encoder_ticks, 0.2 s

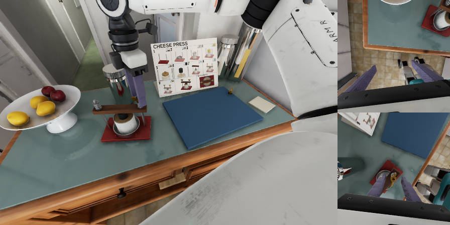R joints 120 26 -108 88 117 -87 143, 482 -122 182, -1 0 -100, -100 -6 1, 56. L joints -22 125 45 118 -53 89 -132, 347 272 229, 0 0 -100, 0 -100 0, 128. Torso joints 385. Base. Head -31 46. Camera 139 -41 455, 59 -36 -72, -52 -86 0
3410,2348,814,3044,3378,1054,3671,56,1797,3476,2559,3394,1444,3059,550,128,385,0,0,2048,1695,2572

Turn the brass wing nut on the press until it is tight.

3407,2349,818,3042,3375,1051,3648,56,1798,3475,2558,3394,1444,3059,550,128,385,0,0,2048,1695,2572
